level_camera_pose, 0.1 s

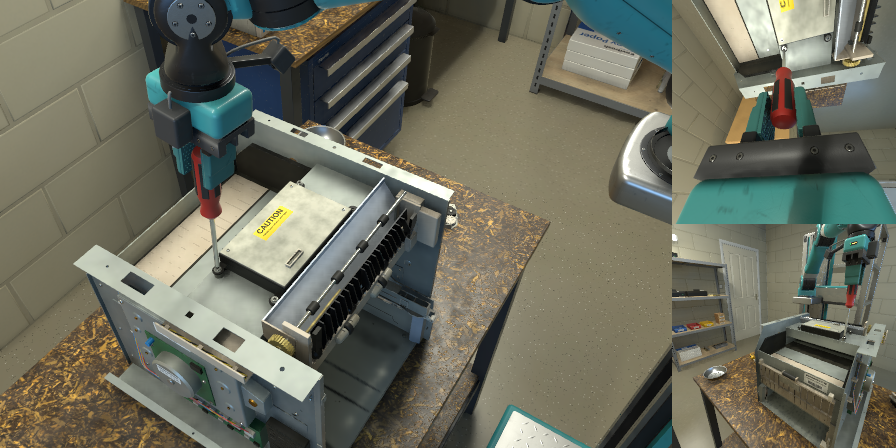R -139 448 501, -8 100 -1, 81 6 -58, 27. Camera 941, 0 73 68, 100 0 0
R465612375492600499581506442027

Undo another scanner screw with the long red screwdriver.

R465615375492600499598507479017
